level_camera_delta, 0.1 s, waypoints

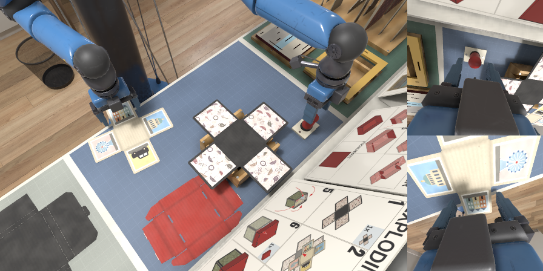R -254 663 407, 0 100 0, -88 0 -48, 94. L 301 601 374, 10 99 -10, -76 1 -65, 56. Base. Camera 694, -1 89 45, 100 1 0

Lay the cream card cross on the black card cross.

R500503500500500500500 L501505499500500500501 B500500500
